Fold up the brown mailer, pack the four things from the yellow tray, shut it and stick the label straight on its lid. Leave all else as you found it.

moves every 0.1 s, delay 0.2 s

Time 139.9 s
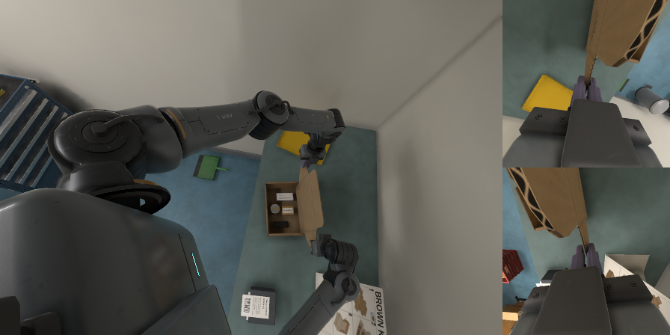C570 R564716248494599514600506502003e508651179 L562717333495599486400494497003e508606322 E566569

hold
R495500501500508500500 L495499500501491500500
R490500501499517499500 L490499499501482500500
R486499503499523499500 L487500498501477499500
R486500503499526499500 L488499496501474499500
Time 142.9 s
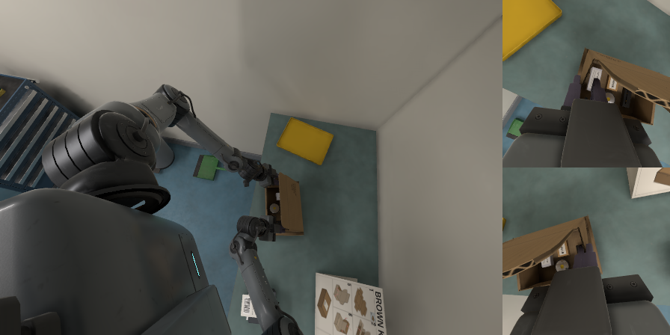C570 R535728262566576500493505400002e519645191 L534728318566575503511494401026e440622341 E566569

L498498499
L487486499
L476473500500500500540
L474468503500500500540
L479468504501501500540
L486467501507508503540
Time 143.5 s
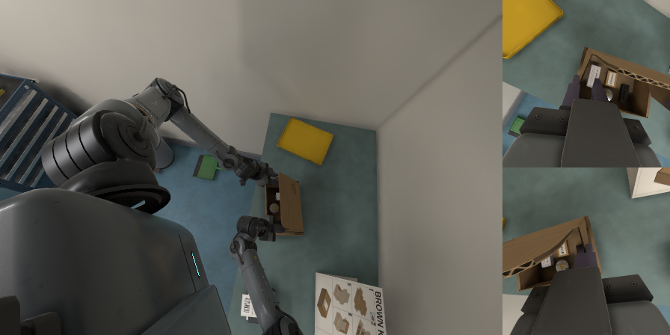C570 R535728262565576500494505400002e519645191 L528722318565576503511494401026e435617344 E566569

L491467495513517506540
L499467489515521507540
L504468485516522508500
L509470481515522508500
L512473479514522508500
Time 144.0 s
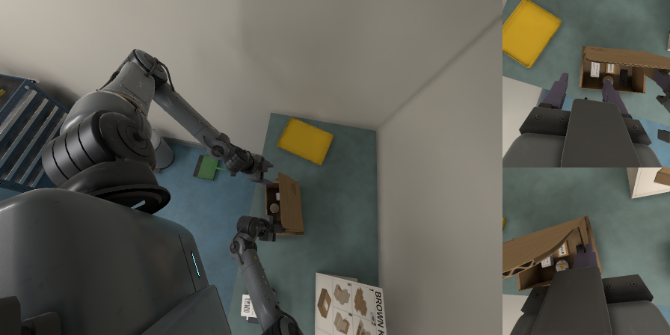C570 R535728262566576500493505400002e519645191 L521704316560580502490510401068e429602351 E566569

L516477477513523508500e525504503
L519480476513523508500e534509501
L521484475512523508500e542515497
L523489475512524508500e549517494
L525497476511524507500
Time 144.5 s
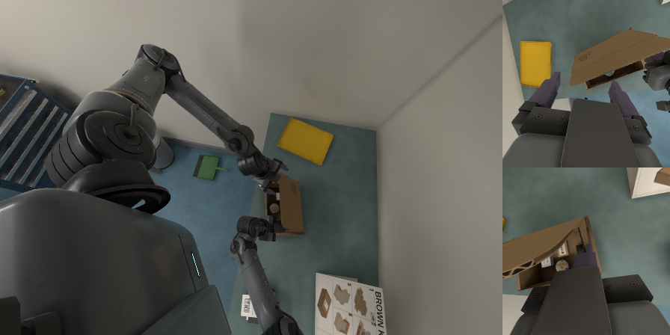C570 R535728262566576500494505400002e519645191 L529689305548588502447531421094e440602353 E566569

L525505477510523507500
L517512486506514505500
L509516495
L498514500500500499500
L492508499500500497500
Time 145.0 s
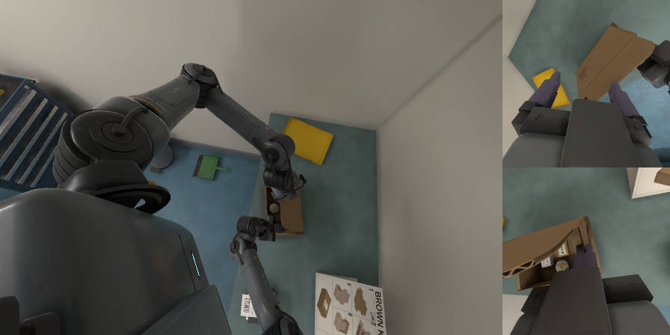C570 R535728262565576500494505400002e519645192 L541689293538592501417535456094e463610348 E566569

L494505499500499497500
hold
hold
hold
hold
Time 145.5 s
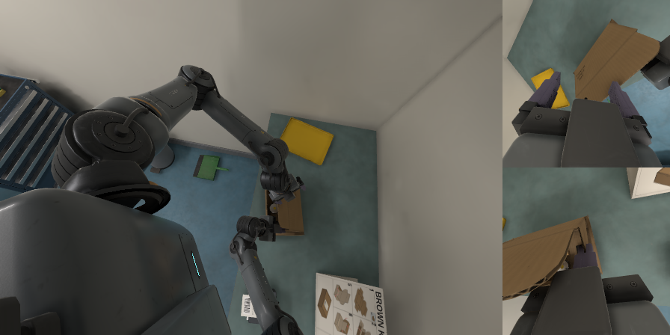C570 R535728262566575500494505400002e519645192 L539692293540592501418536456093e460611348 E566569

R501500500
R502500499
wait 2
R501501499500500499524
R498500500500500498500
R487487500
R476474498500498500500
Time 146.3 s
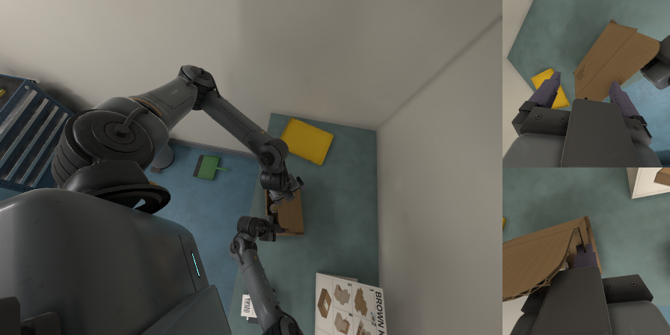C570 R535728262566575500494505400002e519645192 L539692293540592501418536456094e460611348 E566569

R477476485494489505495
R488487466486480510500
R500495456483475512500
R506498459484473513500
R516504467486473513500
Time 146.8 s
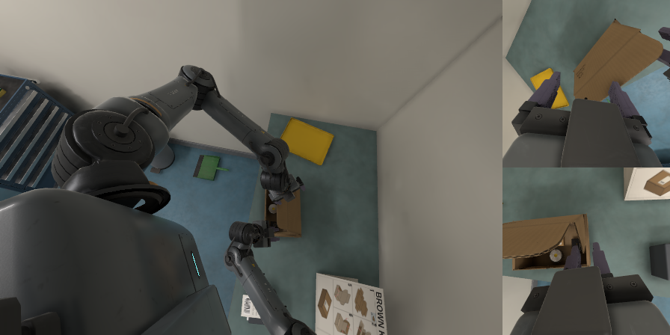C570 R527720255560580502509495401026e530643187 L539692293539592501417535456094e461611348 E566569

R525509476488473512500
R530513487490473510500e472508449
R531515496492474509500e469507471
R532517504493474510500e468509492
R532521509493472511500e473510512
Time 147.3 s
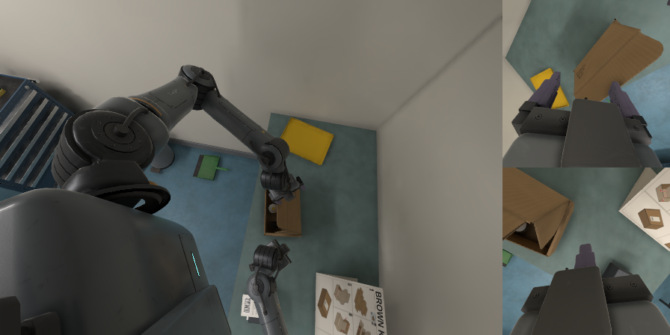C570 R536723239538592505560479423000e528646153 L539692293539592501417535456094e461611348 E566569

R530523516494470511500
R526524522496469511500
R520523528498469511500
R512523532499469511500
R505523526500476508500
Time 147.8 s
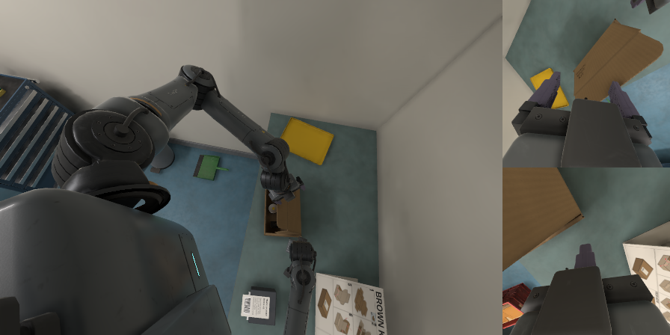C570 R552735246515599508594489469000e518650162 L539692293539592501417535456094e461611348 E566569

R501523512500489504500
R498520502 L497506498500500495500
R500509502 L488511498499500489500e462503502
L482515497499499486500e448506500
L479518497499498485500e450509494
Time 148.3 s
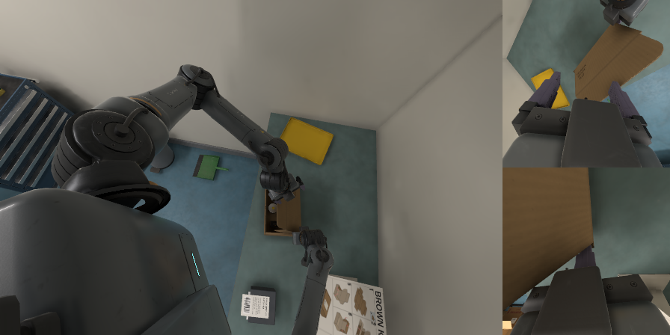C570 R555746256499600509600501503000e526646181 L538693293540592501418537457093e459611348 E566569

L482520497499498485500e457511490
R499507502 L482525498499499485500e468514487
L483530499499499484500e479517484
L485536500500498485500e488522482
L491541500500498490500
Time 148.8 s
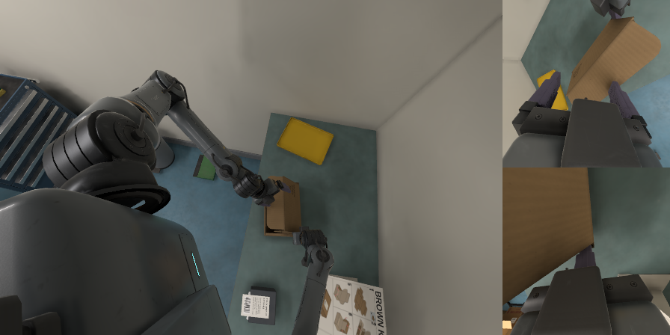C570 R555746256499600509600501503000e526646182 L527703292559580501428554457093e436615345 E566569

L500543500499499497500
L509539500499499504500
L515532500499499509500
L520525501499500511500
L523518502499500513500
